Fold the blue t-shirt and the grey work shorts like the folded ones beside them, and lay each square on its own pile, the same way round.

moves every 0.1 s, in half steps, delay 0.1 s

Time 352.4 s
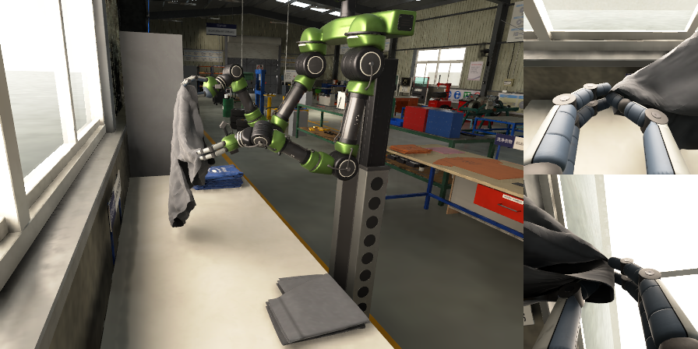C516 R421514624419495441504400503000t500495645i512505648m488504647e513570672 L448571559411534471472508596000t500503640i512492645m488494644e581582578

Lt500508503i500497500m500495501
Lt500514505i500492501m500490502
Lt500516506i500492502m500490502
Lt500510504m500493502
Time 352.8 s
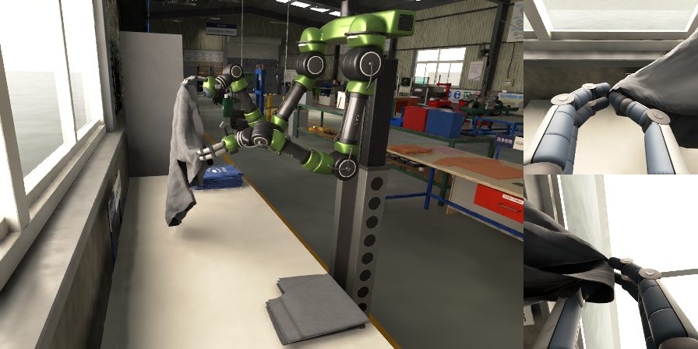C516 R421514624419495441504400503000t500495645i512505648m488504647e513570672 L448571559411534471472508596002t500509642i512489645m488490645e581582578

Lt500507501i500494501m500494501
L505498496
L508498494t500506500i500493500m500494500
L514498491t500505500m500495500
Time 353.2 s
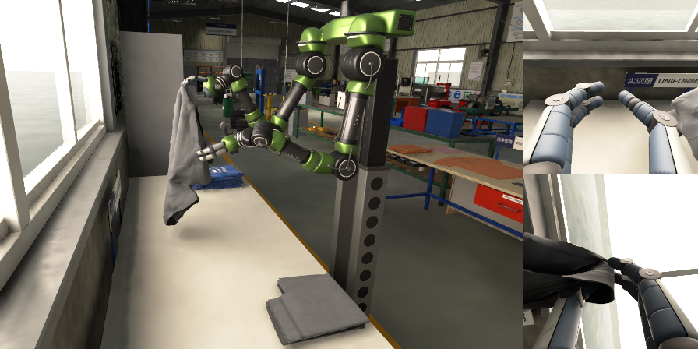C516 R421514624419495441504400503000t500495645i512505648m488504647e513570672 L448571559411534471472508596023t500521646i512481647m488481647e581582578

L519498492t500505500i500494500m500494500
L528498493t500505500i500494500m500494500
L536498494t500505500i500494500m500494500
L543500496499500498500t500508500i500492500m500492500
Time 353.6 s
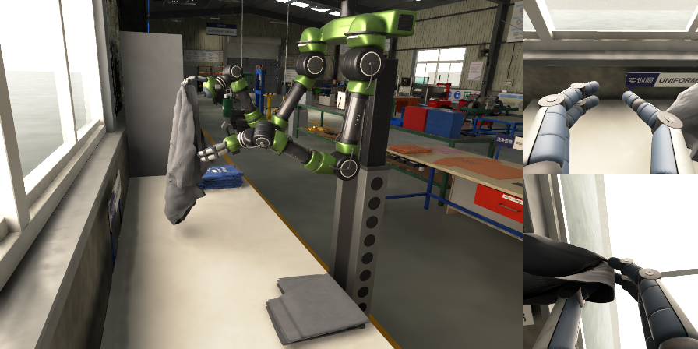C516 R421514624419495441504400503000t500495645i512505648m488504647e513570672 L450571558411534471472508596035t500527646i512475647m488475647e583582579

L548500499496502498500
L554504502493502495500
L559504506493504495500
L562508509492504494500
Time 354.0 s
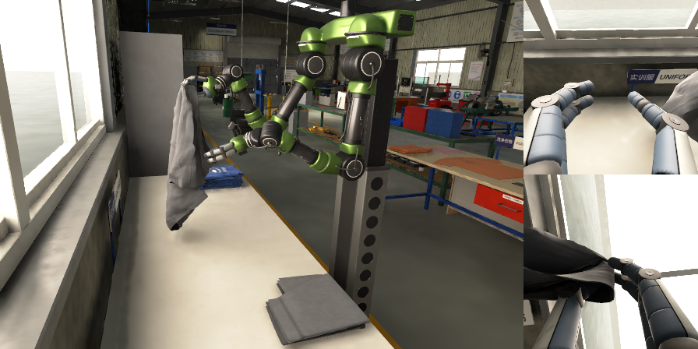C516 R421514624419495441504400503000t500495645i512505648m488504647e513570672 L458572558411535471473511596050t500534646i512467647m488467647e590582581

L563510513492504494500
L562510516491504492500
L561514520491504492500
L558518527489504493500
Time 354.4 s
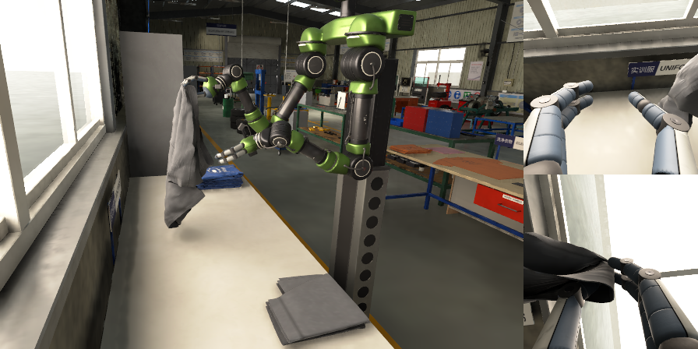C516 R421514624419495441504400503000t500495645i512505648m488504647e513570672 L466573559411537472476515596050t500534646i512467647m488467647e596582583

L555520532489506493500
L550524539489506493500
L546526543491504492500
L541530549491504492500
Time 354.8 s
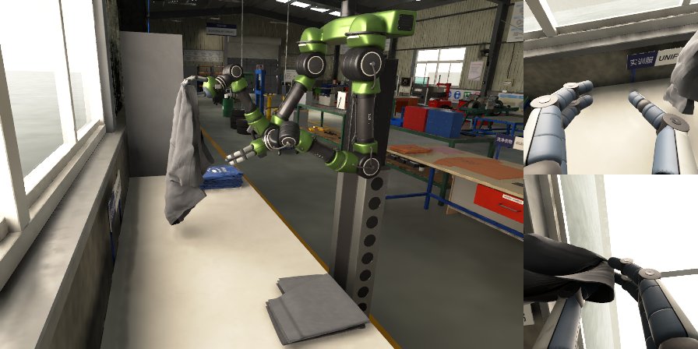C516 R421514624419495441504400503000t500495645i512505648m488504647e513570672 L475577564412539472479522595050t500534646i512467647m488467647e605581585

L538532552492504494500
L532532554492504494500
L528530552493504495500
L522530549493504495500
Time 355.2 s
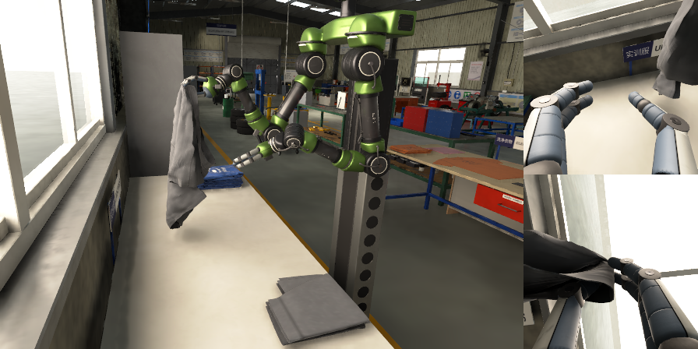C516 R421514624419495441504400503000t500495645i512505648m488504647e513570672 L481582573413541472482528594050t500534646i512467647m488467647e615579584

L516524541495504497500
L512516527
hold
hold
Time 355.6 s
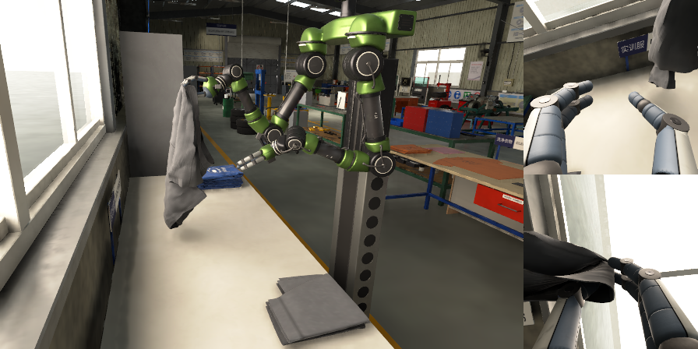C516 R421514624419495441504400503000t500495645i512505648m488504647e513570672 L483586578414542472484530594050t500534646i512467647m488467647e618579583

hold
hold
hold
hold
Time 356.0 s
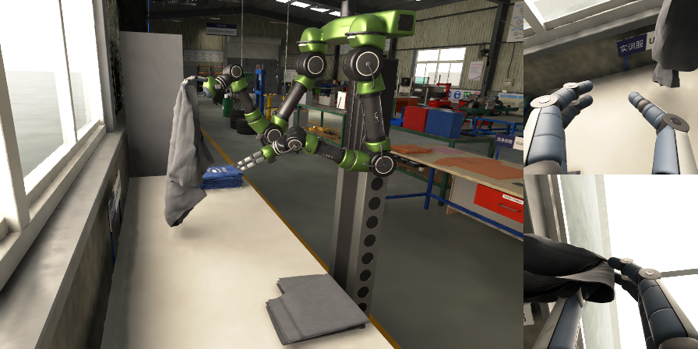C516 R421514624419495441504400503000t500495645i512505648m488504647e513570672 L483586579414542472485531594050t500534646i512467647m488467647e618578583

hold
hold
hold
hold
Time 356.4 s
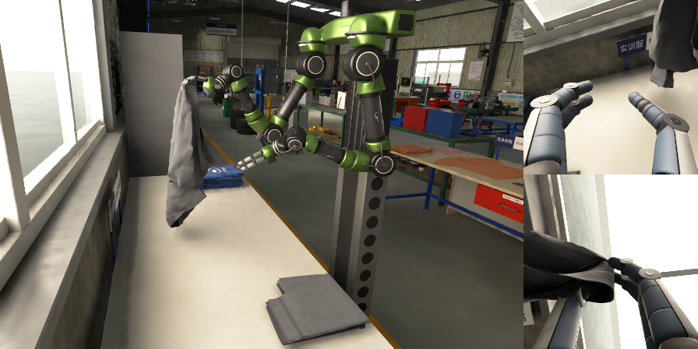C516 R421514624419495441504400503000t500495645i512505648m488504647e513570672 L483586579414542472485531594050t500534646i512467647m488467647e618578583

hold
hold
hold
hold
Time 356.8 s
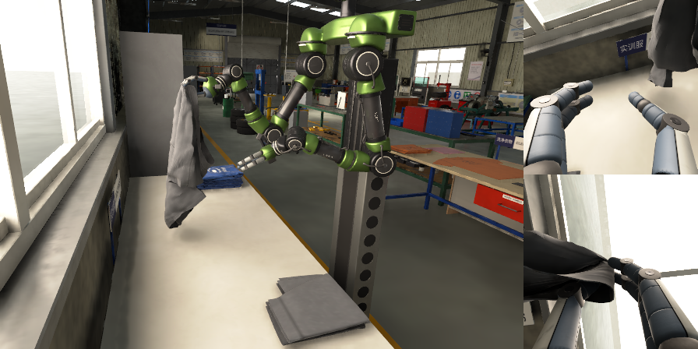C516 R421514624419495441504400503000t500495645i512505648m488504647e513570672 L483586579414542472485531594050t500534646i512467647m488467647e618578583

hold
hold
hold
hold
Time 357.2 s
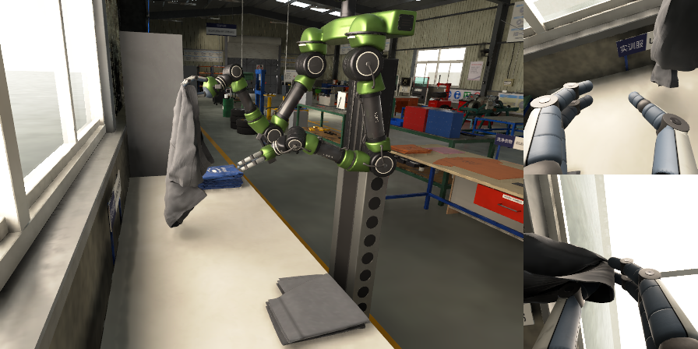C516 R421514624419495441504400503000t500495645i512505648m488504647e513570672 L483586579414542472485531594050t500534646i512467647m488467647e618578583

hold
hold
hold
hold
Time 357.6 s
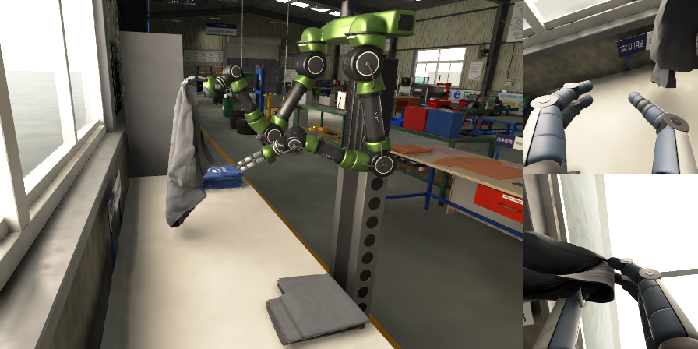C516 R421514624419495441504400503000t500495645i512505648m488504647e513570672 L483586579414542472485531594050t500534646i512467647m488467647e618578583

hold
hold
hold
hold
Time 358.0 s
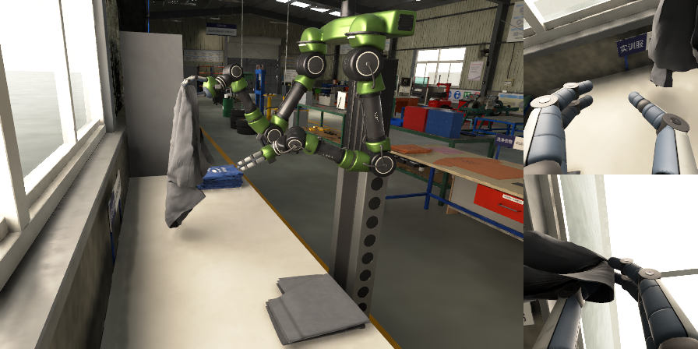C516 R421514624419495441504400503000t500495645i512505648m488504647e513570672 L483586579414542472485531594050t500534646i512467647m488467647e618578583

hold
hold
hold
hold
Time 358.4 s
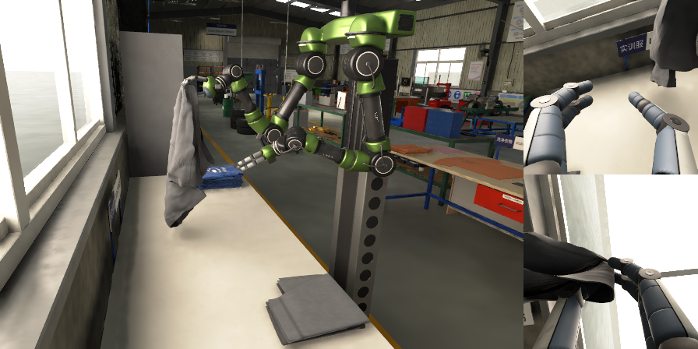C516 R421514624419495441504400503000t500495645i512505648m488504647e513570672 L483586579414542472485531594050t500534646i512467647m488467647e618578583

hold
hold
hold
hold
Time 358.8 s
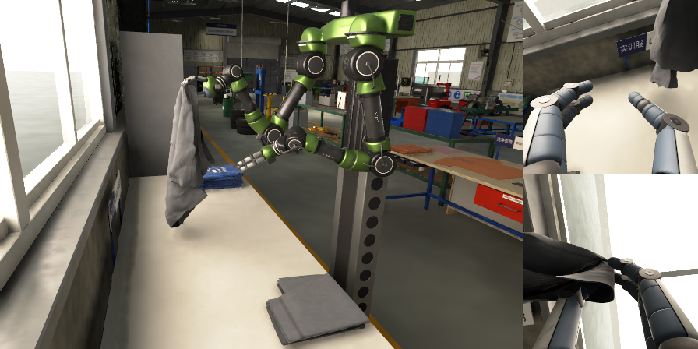C516 R421514624419495441504400503000t500495645i512505648m488504647e513570672 L483586579414542472485531594050t500534646i512467647m488467647e618578583

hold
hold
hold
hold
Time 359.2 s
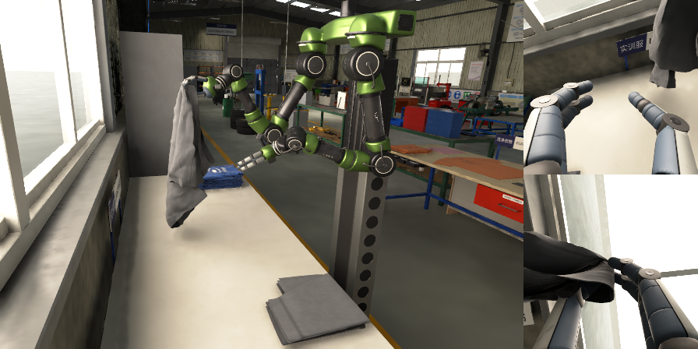C516 R421514624419495441504400503000t500495645i512505648m488504647e513570672 L483586579414542472485531594050t500534646i512467647m488467647e618578583

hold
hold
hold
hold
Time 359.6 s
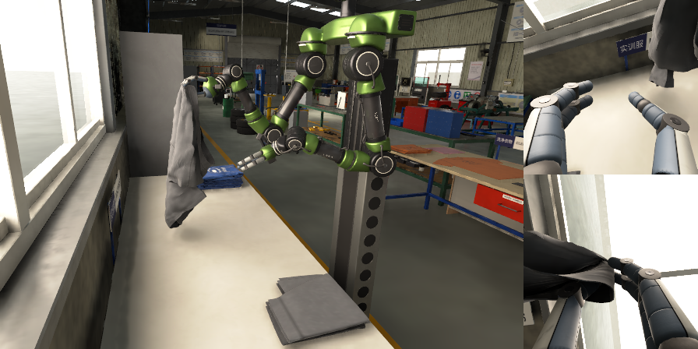C516 R421514624419495441504400503000t500495645i512505648m488504647e513570672 L483586579414542472485531594050t500534646i512467647m488467647e618578583

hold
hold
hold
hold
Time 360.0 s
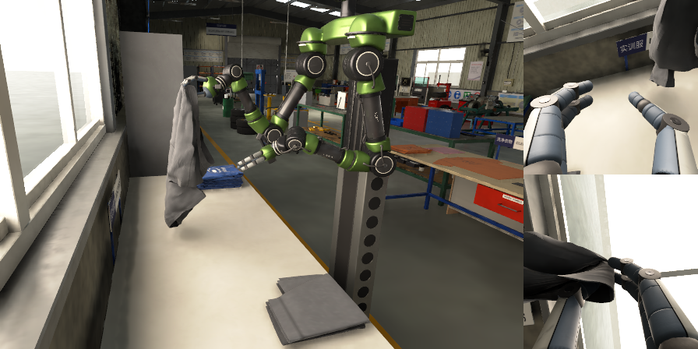C516 R421514624419495441504400503000t500495645i512505648m488504647e513570672 L483586579414542472485531594050t500534646i512467647m488467647e618578583

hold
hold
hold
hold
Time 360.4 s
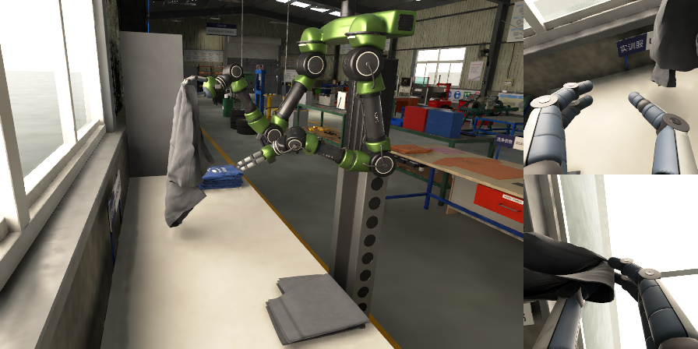C516 R421514624419495441504400503000t500495645i512505648m488504647e513570672 L483586579414542472485531594050t500534646i512467647m488467647e618578583

L503498503
L503500513t500505500i500495500m500495500
L505500525504502502500
L506502539505504503500
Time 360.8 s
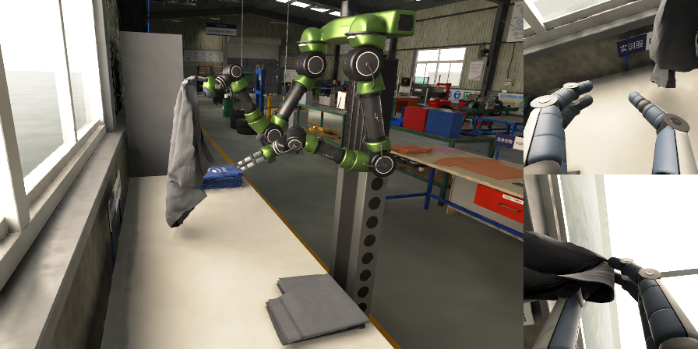C516 R421514624419495441504400503000t500495645i512505648m488504647e513570672 L483586580414542472485530594055t500537646i512465647m488465647e618578582

L508502548508506504500
L507502556509506505500
L507504559509506505500
L504504564511506507500
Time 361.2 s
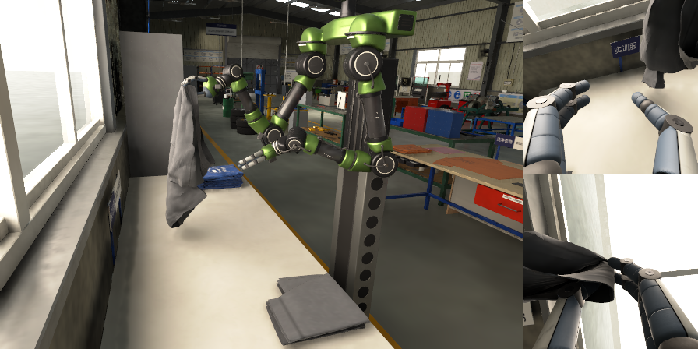C516 R421514624419495441504400503000t500495645i512505648m488504647e513570672 L484587586412541476486527595059t500539646i512462647m488462647e620578580

L502506568511506507500
L499506571511508507500
L494506572511508507500
L492506572514508507500
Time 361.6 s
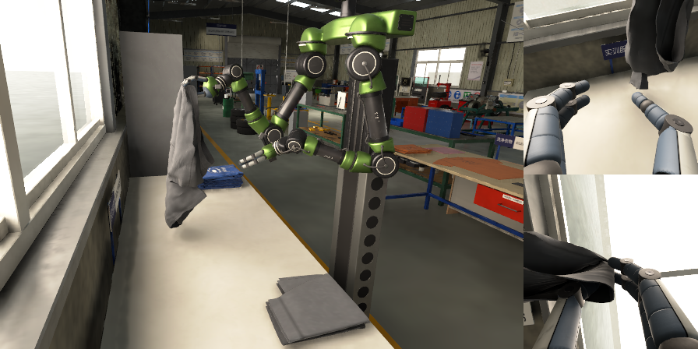C516 R421514624419495441504400503000t500495645i512505648m488504647e513570672 L484588598410539482489520597060t500539646i512462647m488462647e619578575

L487506573514508507500
L484508572514508507500
L483508571512508508500
L481508568512508508500
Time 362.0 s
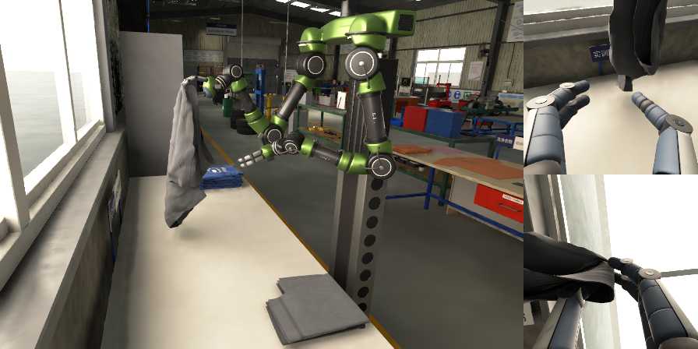C516 R421514624419495441504400503000t500495645i512505648m488504647e513570672 L481589609408537488492513599060t500539646i512462647m488462647e615579573

L479508566511508507500
L480508563511508507500
L481510562511508507500
L482510556511508507500
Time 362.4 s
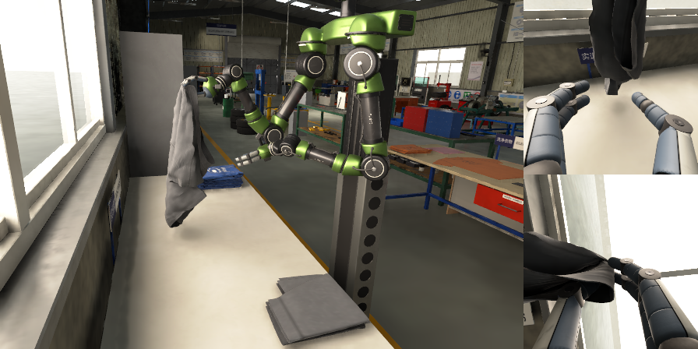C516 R421514624419495441504400503000t500495645i512505648m488504647e513570672 L477591620406534494496507600060t500539646i512462647m488462647e609580573

L481508552509506505500
L483508545508506504500
L486506540508504504500
L492504528
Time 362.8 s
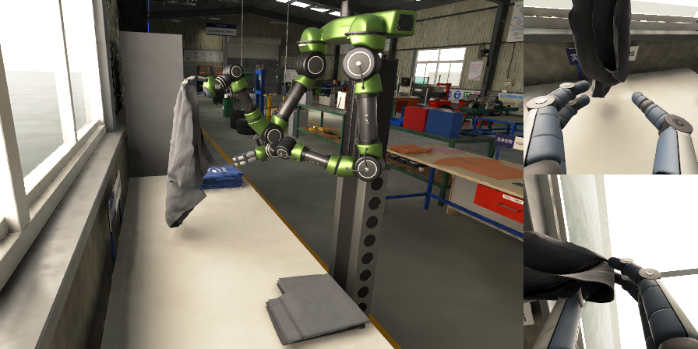C516 R421514624419495441504400503000t500495645i512505648m488504647e513570672 L474592627405532498499502600060t500539646i512462647m488462647e606581574

hold
hold
hold
hold
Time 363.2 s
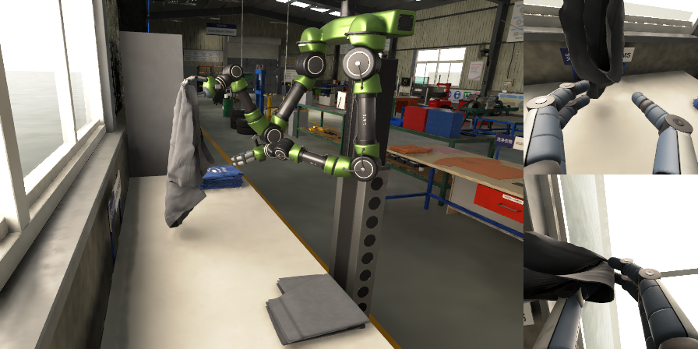C516 R421514624419495441504400503000t500495645i512505648m488504647e513570672 L473593631405531500500500600060t500539646i512462647m488462647e603581575

hold
L496496498499500498500
L487494497499498496500
L479490497501498494500
L473490496501496492500
L469490494501496492500
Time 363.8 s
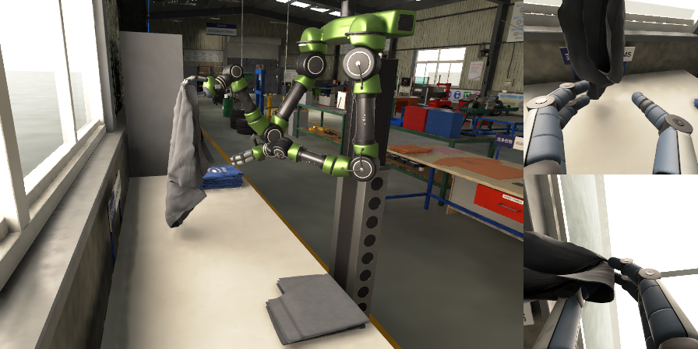C516 R421514624419495441504400503000t500495645i512505648m488504647e513570672 L471592630406533499499500600060t500539646i512462647m488462647e601582576

L466490494500494490500
L464490494501494489500
L461492493501494489500
L458492493501494486500
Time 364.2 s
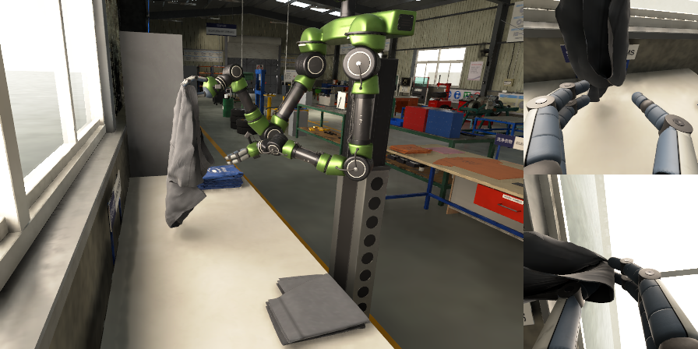C516 R421514624419495441504400503000t500495645i512505648m488504647e513570672 L466591630407537497497500600060t500539646i512462647m488462647e596582579

L458494493501494486500
L459496495501494486500
L461496493501494486500
L462500495500494487500
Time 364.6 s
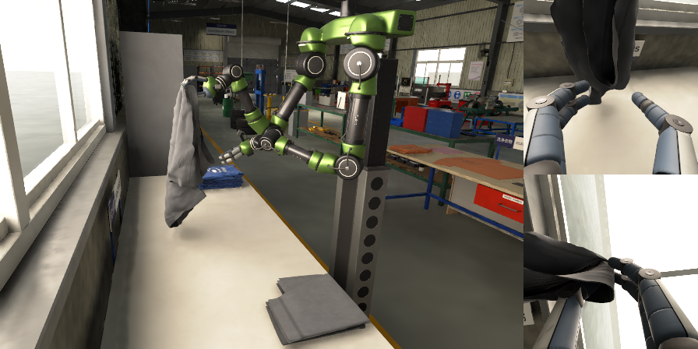C516 R421514625419495441504400503000t500495645i512505648m488504647e513570672 L459590628411544494493499600060t500539646i512462647m488462647e589582582

L464506494500494487500
L466512494500494487500
L469516494501494489500
L473520496501494489500
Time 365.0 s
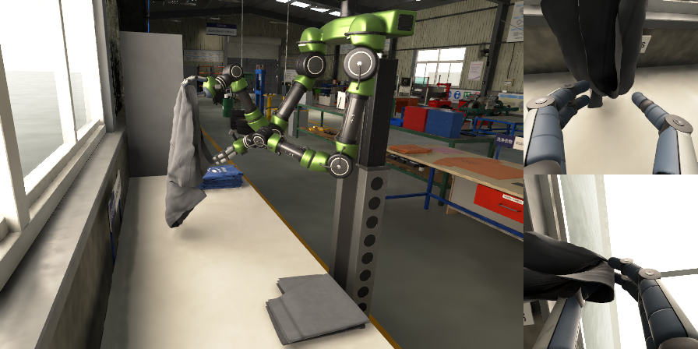C516 R421514625419495441504400503000t500495645i512505648m488504647e513570672 L452592627415551491490500599060t500539646i512462647m488462647e580582585

L476520496502494490500
L479520497501496492500
L483516498499496493500
L490512498
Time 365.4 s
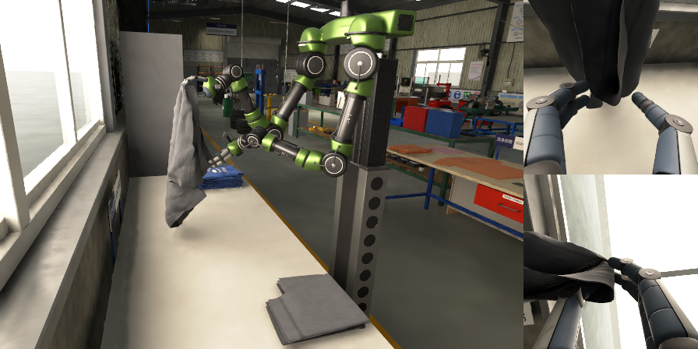C516 R421514625419495441504400503000t500495645i512505648m488504647e513570672 L447595627418556489487500599060t500539646i512462647m488462647e575581587

hold
hold
L503498500
hold
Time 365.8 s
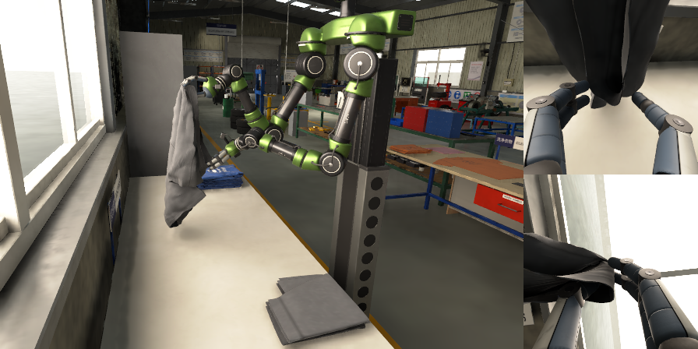C516 R421514625419495441504400503000t500495645i512505648m488504647e513570672 L446597627419557488486500599060t500539646i512462647m488462647e574581587

hold
hold
hold
hold
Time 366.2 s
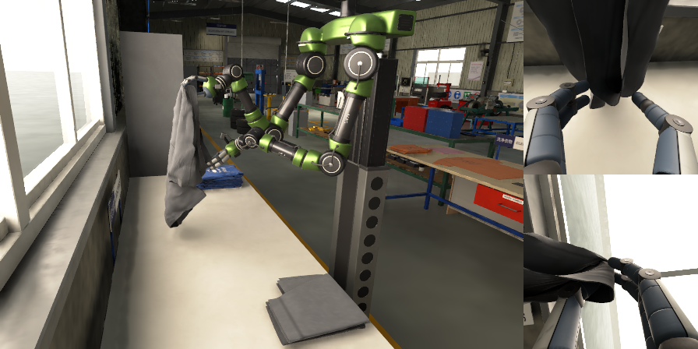C516 R421514625419495441504400503000t500495645i512505648m488504647e513570672 L446597627419557488486500599060t500539646i512462647m488462647e574581587

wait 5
Lt500499500i500501500m500501500
L502498499t500497499i500502499m500503499
L500496497t500489498i500508499m500508499
L499494496t500495500i500505500m500505500
L499494493t500496500i500504500m500505500
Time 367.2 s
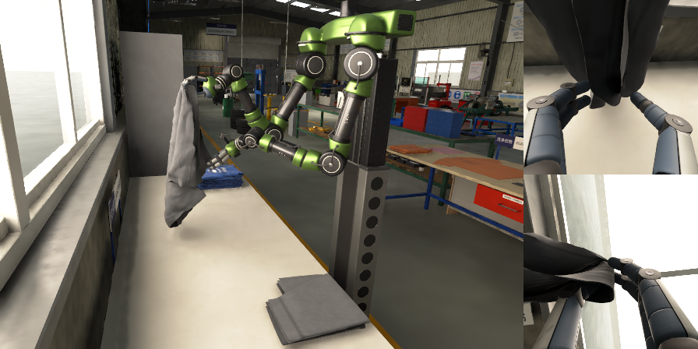C516 R421514625419495441504400503000t500495645i512505648m488504647e513570672 L446597627419557488486500599053t500535645i512465646m488465646e574581587

L499494493t500497501i500504501m500504501
L498494494t500495499i500504499m500504499
L499494496t500484496i500512498m500512498
L499494496t500496500i500505500m500504500
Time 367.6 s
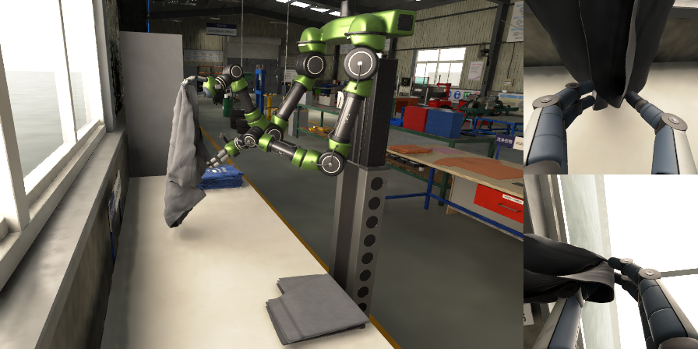C516 R421514625419495441504400503000t500495645i512505648m488504647e513570672 L445596626419557488486500599039t500528645i512471646m488472646e574581587

Lt500502501i500500501m500499501
Lt500492499i500507499m500508499
Lt500480493i500516495m500516495
Lt500472487i500522492m500523492
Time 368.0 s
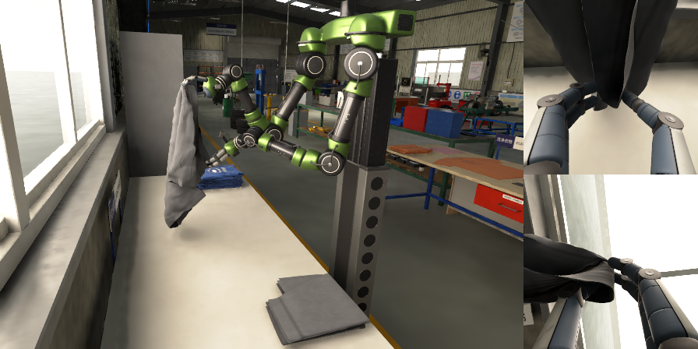C516 R421514625419495441504400503000t500495645i512505648m488504647e513570672 L445595625419557488486500599024t500520644i512478645m488479646e573581587

Lt500481491i500517494m500517494
Lt500492498i500509498m500509498
Lt500500503i500502502m500503501
Lt500498501i500504500m500505500
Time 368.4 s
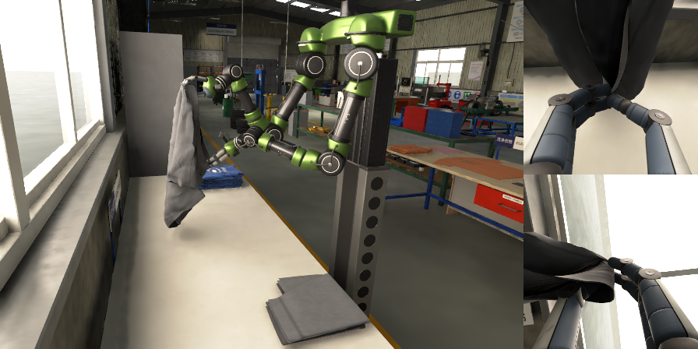C516 R421514625419495441504400503000t500495645i512505648m488504647e513570672 L445595625419557488486500599000t500503637i512492642m488492642e573581587

Lt500499502i500503500m500504500
hold
Lt500501502i500502500m500502500
Lt500493497i500509497m500509496
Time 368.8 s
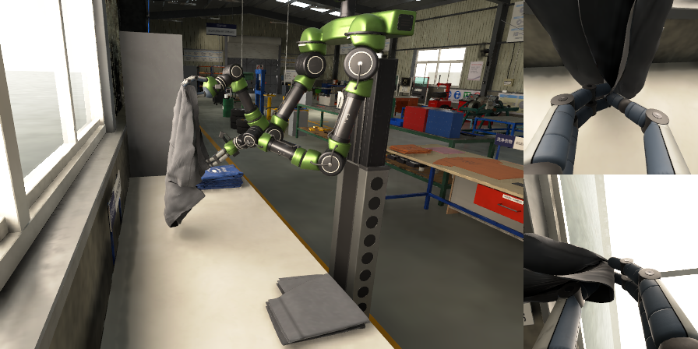C516 R421514625419495441504400503000t500495645i512505648m488504647e513570672 L445595625419557488486500599000t500503640i512491644m488492645e573581587

Lt500483490i500518492m500518491
Lt500481488i500519491m500520490
Lt500481488i500518491
hold
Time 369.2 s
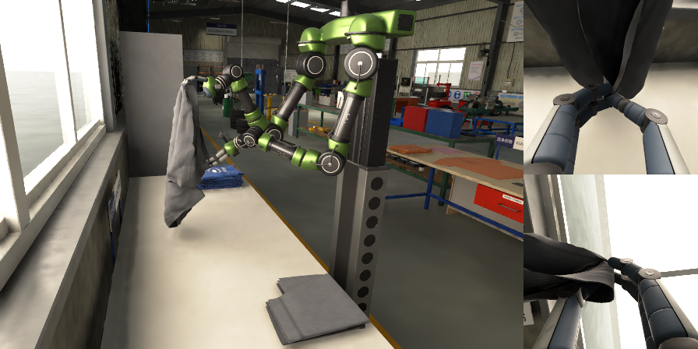C516 R421514625419495441504400503000t500495645i512505648m488504647e513570672 L445595625419557488486500599000t500502640i512494644m488494644e573581587

hold
hold
hold
hold
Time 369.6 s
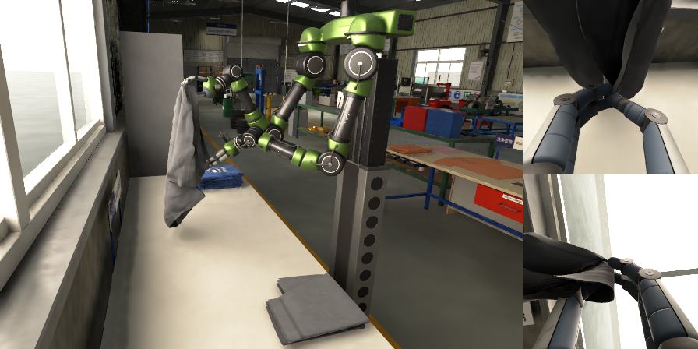C516 R421514625419495441504400503000t500495645i512505648m488504647e513570672 L445595625419557488486500599000t500502640i512494644m488494644e573581587

hold
hold
hold
hold
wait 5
